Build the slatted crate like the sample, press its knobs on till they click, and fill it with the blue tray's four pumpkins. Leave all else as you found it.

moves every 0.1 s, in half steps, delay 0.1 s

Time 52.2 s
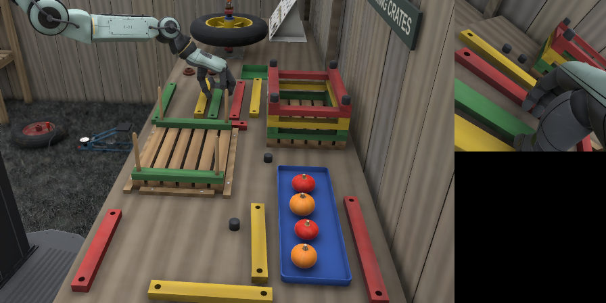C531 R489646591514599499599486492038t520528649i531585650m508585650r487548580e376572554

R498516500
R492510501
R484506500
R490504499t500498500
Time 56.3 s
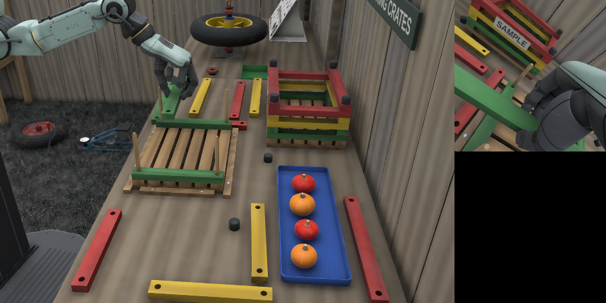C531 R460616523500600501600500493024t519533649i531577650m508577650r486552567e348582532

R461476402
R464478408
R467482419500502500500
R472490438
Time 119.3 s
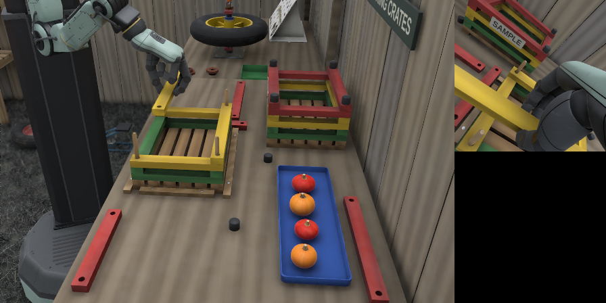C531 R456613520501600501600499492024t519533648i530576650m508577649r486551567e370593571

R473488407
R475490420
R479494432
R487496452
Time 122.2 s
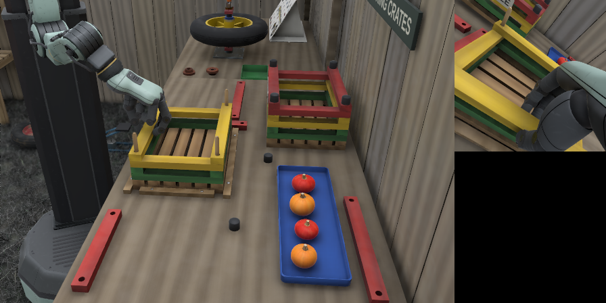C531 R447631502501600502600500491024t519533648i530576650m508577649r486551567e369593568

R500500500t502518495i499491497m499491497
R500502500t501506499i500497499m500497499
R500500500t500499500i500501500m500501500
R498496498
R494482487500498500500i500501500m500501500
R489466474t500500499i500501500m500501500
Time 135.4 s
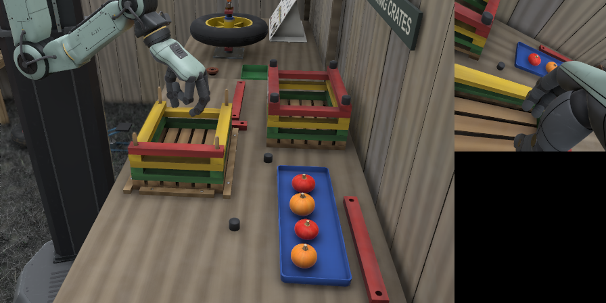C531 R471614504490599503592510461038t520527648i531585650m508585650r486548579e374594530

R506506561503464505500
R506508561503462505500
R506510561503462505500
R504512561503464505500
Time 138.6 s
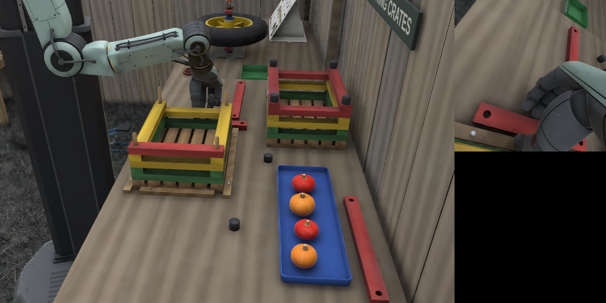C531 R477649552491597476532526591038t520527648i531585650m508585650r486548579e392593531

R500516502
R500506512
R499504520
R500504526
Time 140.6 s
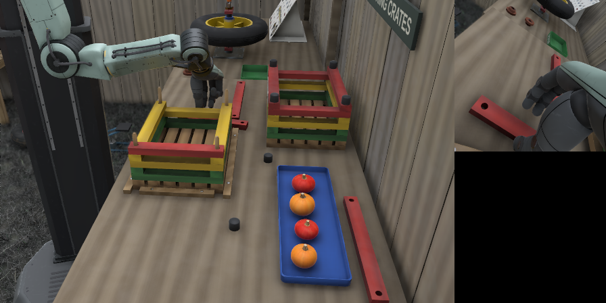C531 R480642557500600500526500596045t519524648i531588650m508588650r486548579e391593529

hold
R500508500
R502520498
R504532499
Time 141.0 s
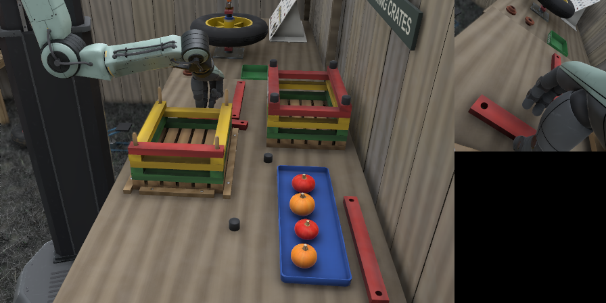C531 R480644557500600500526500596045t519524648i531588650m508588650r486548579e391593529

R506536499
R506530501
R504520501
hold
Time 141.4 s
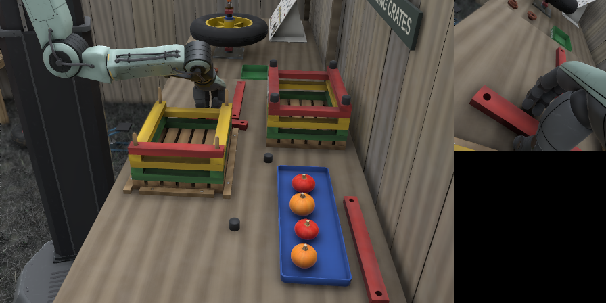C531 R481651557499600500526500596045t519524648i531588650m508588650r486548579e392592529

hold
R500500500
hold
hold
hold
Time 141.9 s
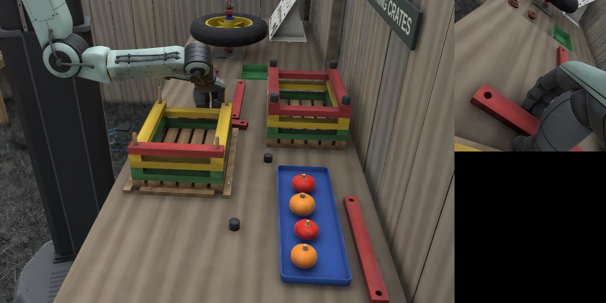C531 R481651557500600500526500596045t519524648i531588650m508588650r486548579e392592529

Rt500503500i500496500m500497500
Rt500507500i500493500m500494500
Rt500510500i500490500m500490500
Rt500511500i500495500m500489500
Rt500503500i500494500m500495500
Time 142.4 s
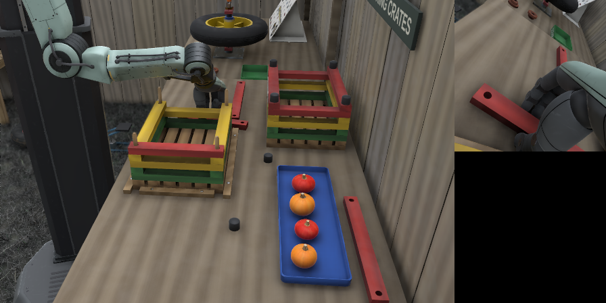C531 R481651557500600500526500596029t520532648i531580650m508580650r486548579e392592529

Rt500499500i499498500m499500500
Rt501512496i499492498m499494497r500500498
Rt503527491i498487496m499488495r500500496
Rt504536487i498483494m499484493
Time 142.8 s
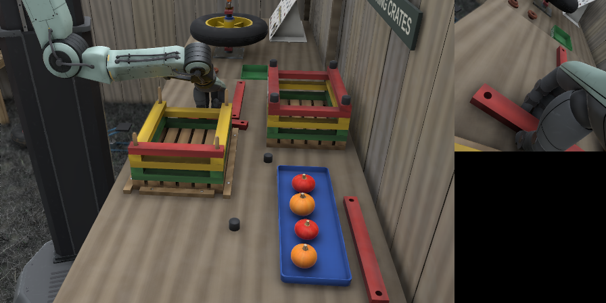C531 R481651557500600500526500596025t519534648i531577650m508578649r486549578e392592529

Ri497482494r500500496
R494488501t504535487i497481494m499482493r500500497
R486470502500502500500t504534487m500483493r500500497
R475450505500504500500t504532488i498482494m500484493r500501497
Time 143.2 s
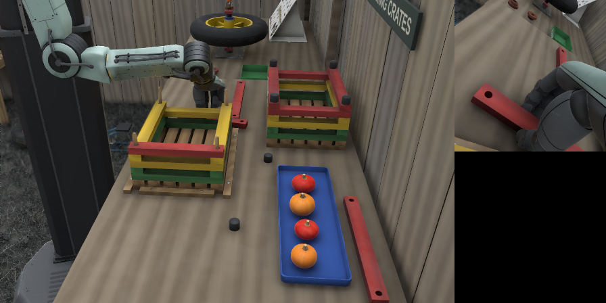C531 R480650557500600500527500596024t519534648i530577650m507577649r486549574e392593529

R466436511500504500500t503530489i498484494m500486494r500501497
R459426516500504500500t503527491i498485495m499487495r500501497
R455420518500504500500t503526492i498486496r500501497
R455420520500504502500t503525492m500488495
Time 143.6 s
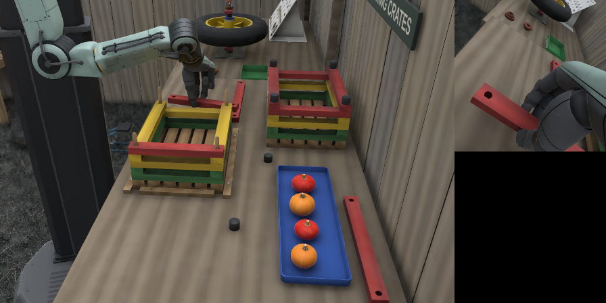C531 R473635560501600500530500595024t519534648i531577650m508577650r486550570e385593530

R456420522502504502500t502524492i498487496r500501498
R458424522502504502500t502524493r500502499
R463434521t502523493m499489496
R471448516500502502500t502522493i498488496
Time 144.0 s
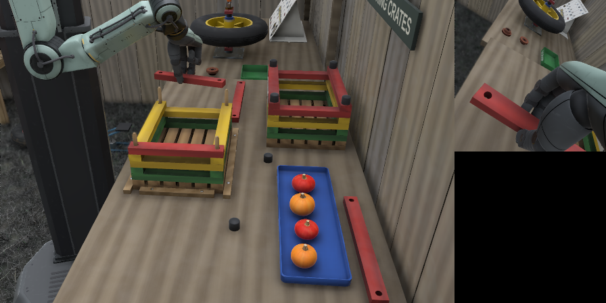C531 R463618565500600500533500594024t519534648i531577650m509577650r486552568e379594530

R480464511
R489480507
Rt502524492i499487496
R500498500t502525492m500488495
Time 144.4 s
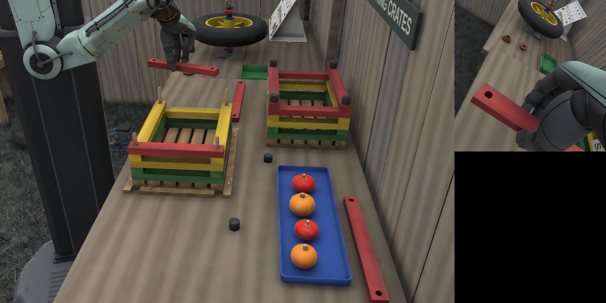C531 R459611567500600500534500594024t519534648i531577650m508577650r486552568e379594530

Ri498486496
hold
Ri498487496 B503500502
B511500508
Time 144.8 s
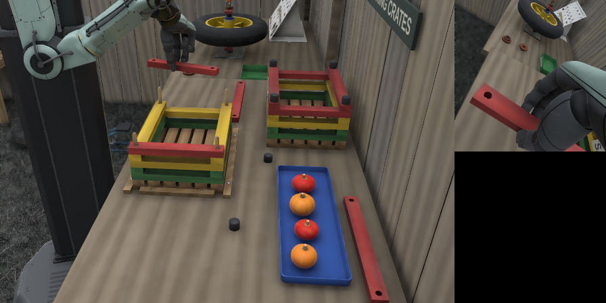C531 R459611567499600500533500594024t519534648i531577650m509577650r486552568e379594530

B523500517
B535501525
B544501531
Rt502524493 B550501535
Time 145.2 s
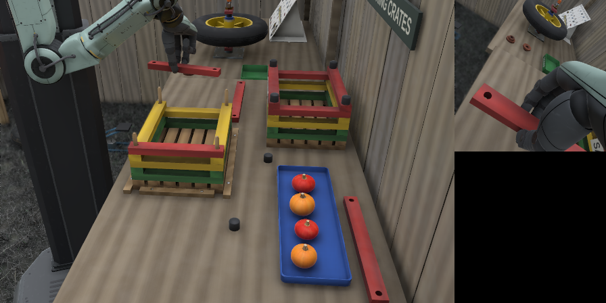C531 R462611560500600500526500596024t519534648i531577650m509577650r486552568e384594517

R500500500 B554502539
B555502541
B553502537
B547501533
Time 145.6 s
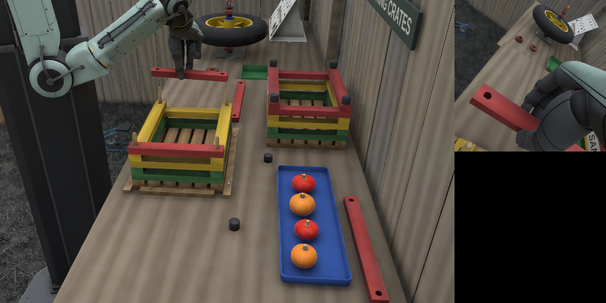C531 R467611548499600500515500599024t519534648i531577650m509577650r486552568e395594497

B540501528
B530501522
Rt503523493i498488497m499489496 B519500514
R499500504
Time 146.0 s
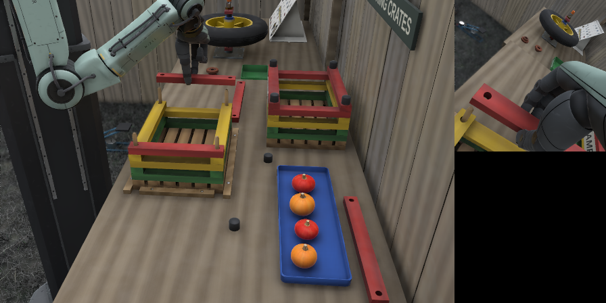C531 R471611541499600500508500600024t519534648i531577650m509577650r486552568e403594485

hold
hold
Rt502522494
Rt502521494i498489496m499490496
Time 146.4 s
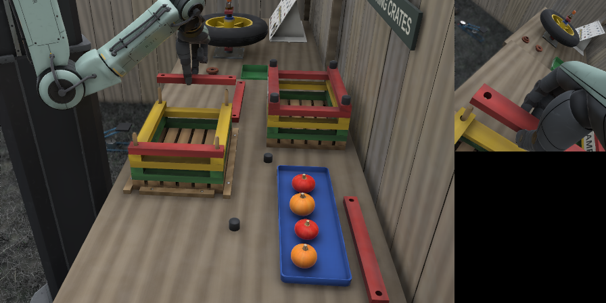C531 R471611542500600500508500600024t519534648i531577650m508577650r486552568e403594485

hold
hold
hold
R491506493500500498500t503524492i499488496m500489495
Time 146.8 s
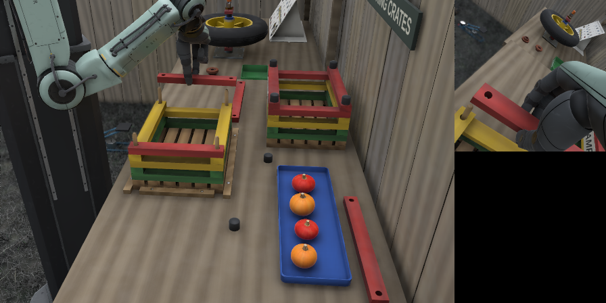C531 R471611541499600500508500600025t519534648i530577650m508577650r486552568e403594485

R484510484499502496500
R484510484t503525492i498487496m500488495
R487506490t503526492
R494508497i498486496m499487495
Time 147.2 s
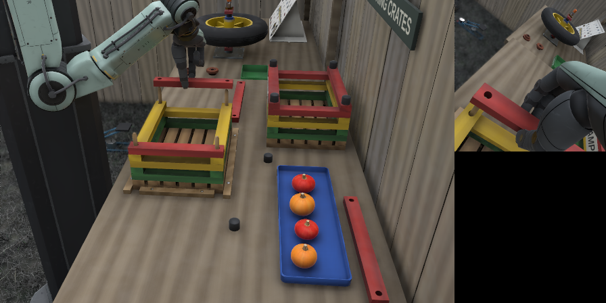C531 R468613539501600499509501600024t519534648i531577650m508577649r486552568e397594483

R500510500t503526491
R500512500
R500516500
R500520500t502525492m499488495
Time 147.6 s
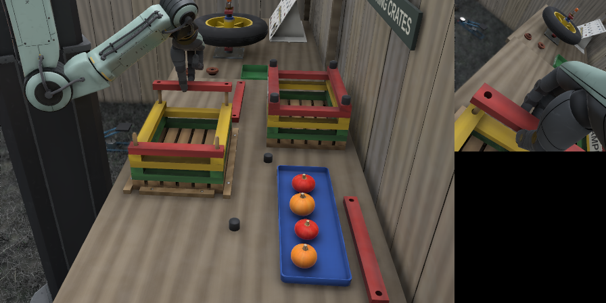C531 R468616539501600499509501600024t519534648i531577650m508577650r486552568e396594483

R498524500
R500534500
R500542500
R500534500
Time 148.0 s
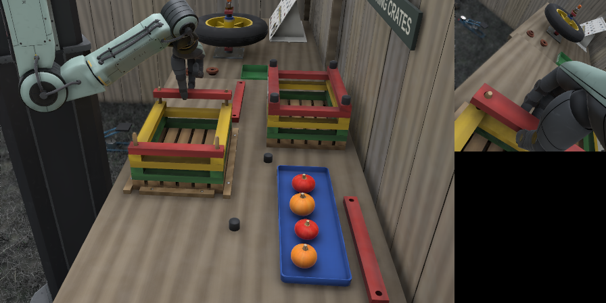C531 R468623539501600499509501600024t519534648i531577650m508577649r486552568e393594482

R500522500t502524493i498487496
R500510500
hold
hold
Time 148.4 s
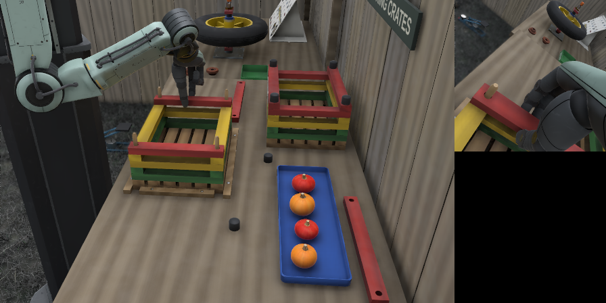C531 R468626539501600499509501600025t519534648i531577650m508577650r486552568e392594481

R500500500t502518495i498491497m500492497
R500502500t501506499i499497499m500497499
R498500500t500499500i500501500m500501500
R500496500
R510480501500502500500i500501500m500501500
R520464499500506500500t500500499i500501500m500501500
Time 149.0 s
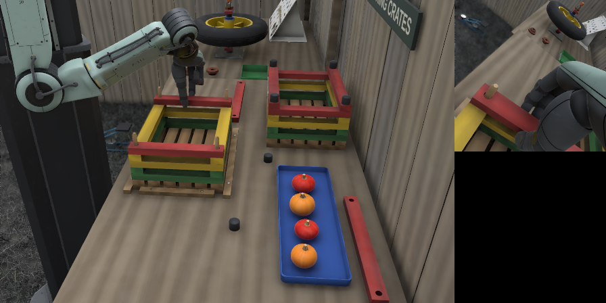C531 R468625539501600499509501600028t519531649i531578650m508579650r486552568e392594481

R530460488500512500500t500498500i500503500m500503500
R538464475500514500500t500495500i500506500m500505500r500498503
R546474458500518500500m500505500r500497507
R552482443500520500500t500498500r500497508
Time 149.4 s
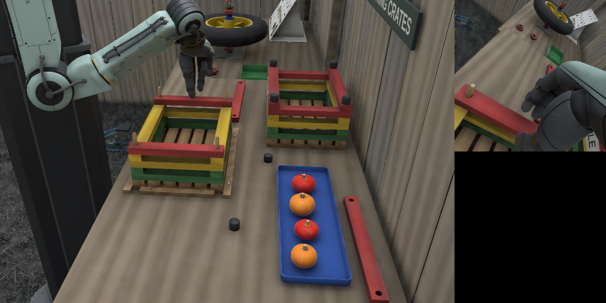C531 R477617533501600499520500598037t519528648i531584650m508583650r486550571e399594484

R557490427500524500500r500498508
R562494420500526500500
R565502414500528500500r500500503
R565506412500530498500r500500502
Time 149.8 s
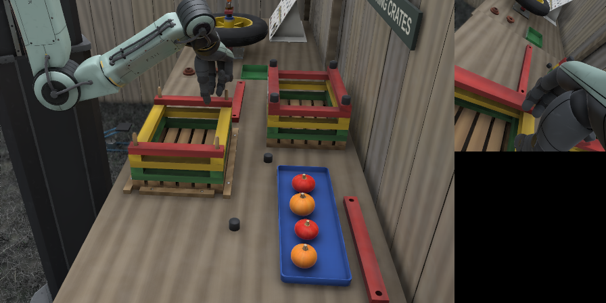C531 R490615516501600501539499592038t519528648i531585650m508585650r486548578e404594484

R563510412500532498500
R563514412498534500500
R563518412498536500500
R563520412500536498500
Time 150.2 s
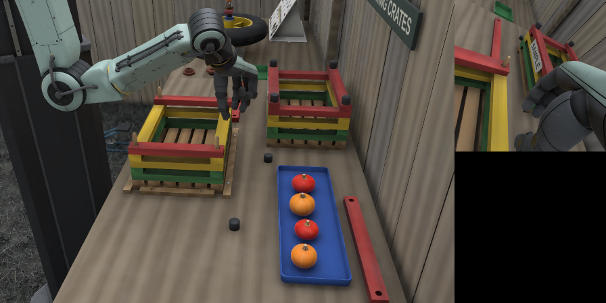C531 R504618496501600501561499579038t519528648i531585650m508585650r486548580e410593482

R563522414498536498500
R563524414498538498500
R563524414498538498500
R563526414498538498500
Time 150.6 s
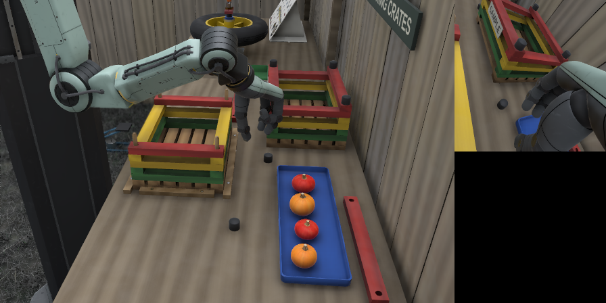C531 R517623477502600502580498559038t519528648i531585650m508585650r486548580e417592478

R563526414500536498500
R563528414500536498500
R563528414498536498500
R563528414497534495500
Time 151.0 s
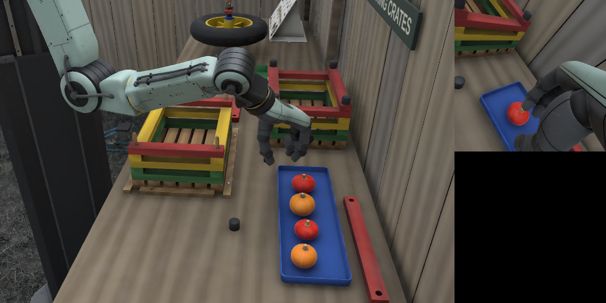C531 R529628460502600502592497539038t519528648i531585650m508585650r486548580e423591474

R563528414499532496500
R562528416498530498500
R562528416498528498500
R562528416498526498500
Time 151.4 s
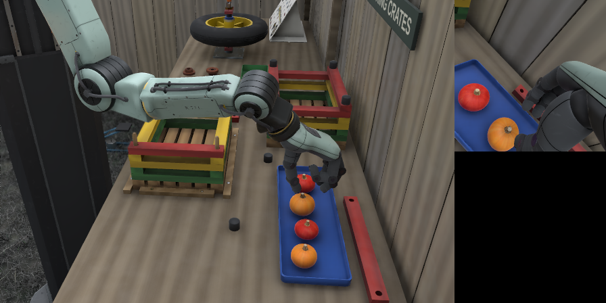C531 R543634441503600501599496516038t519528648i531585650m508585650r486548580e433587468

R560528418498522498500
R557526423498520498500
R552522433496516497500
R543518441496514497500
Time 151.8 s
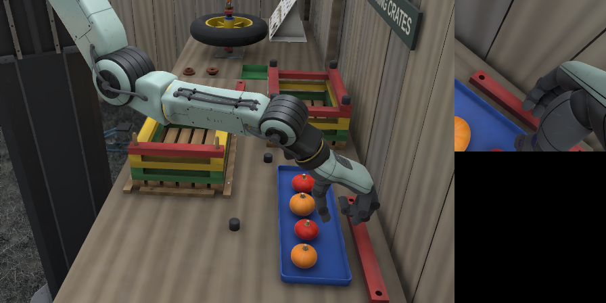C531 R556640424504600501600496500038t519528648i531585650m508585650r486548580e446579459

R530514458498510498500
R520510475498506498500
R510504489
R502502498
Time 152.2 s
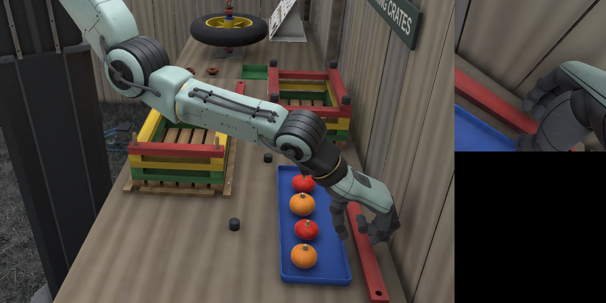C531 R562643415505600500600495493038t519528648i531585650m508585650r486548580e454572453

hold
hold
Rt501508501i496510500m497509500
Rt502515501i496513500m498511500
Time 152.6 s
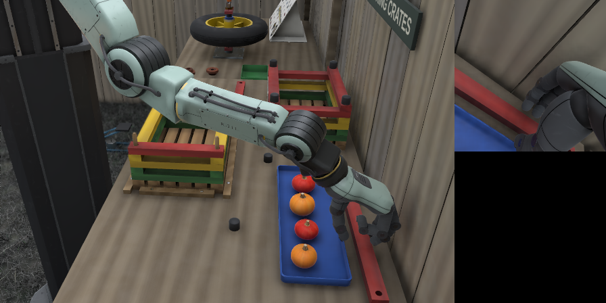C531 R562643415505600500600495493039t519529649i530587650m507587650r486548580e454572453

Rt502516500i497513500m498511500
Ri499509500m499510500
Ri500505500
Rm500504500
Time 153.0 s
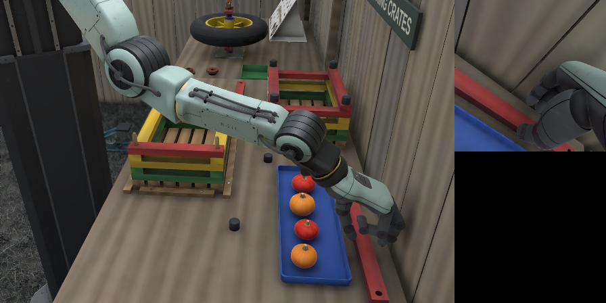C531 R562643415505600500600495493037t521544649i527600650m505599650r486548580e454572453

hold
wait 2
R500508500
R500520500
R500530502
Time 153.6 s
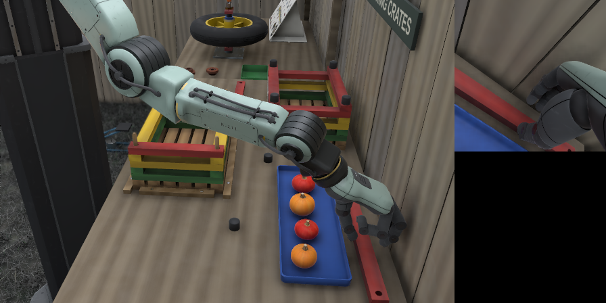C531 R562645415505600500600495493038t521545649i527601650m505601650r486548580e455572453

R500536502
R500532502
R500520500
R498510500t499500500
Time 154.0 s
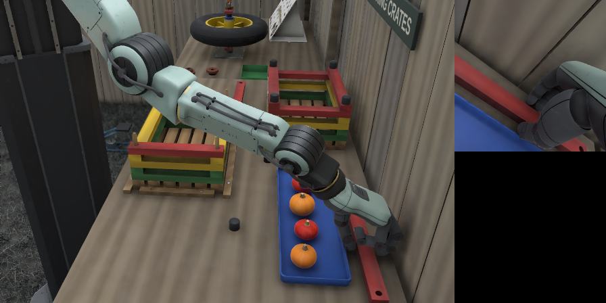C531 R562651415505600500600495494036t521546648i527601650m505601650r486548580e456570452

R498506502t499502499
Rt499503498
Rt499503498
Rt499504497
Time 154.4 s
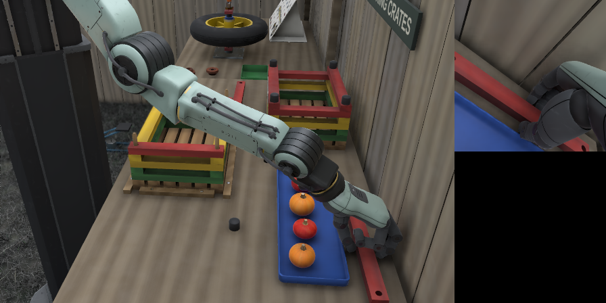C531 R562652416505600500600495494034t521548647i527601650m505601650r486548580e457570452

Rt499504498
hold
Rt499500501
Rt501495503m500501500
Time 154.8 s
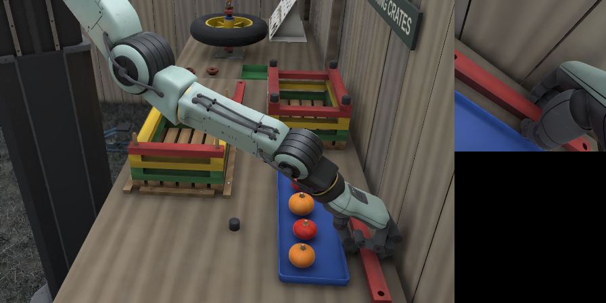C531 R562652416505600500600495494031t520552645i527601650m505601650r486548580e457570452

Rt501494503
Rt502501502i500491500m500496500
Rt503507499i500487500
Rt505518493
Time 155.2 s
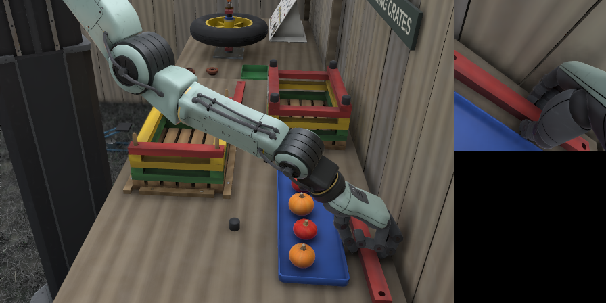C531 R562652416505600500600495494029t521550647i527597650m505600650r486548580e457570452

R500504500i500486499
Rt504516493i500484498m500499500
Rt503514494m500498500
Rm500496500
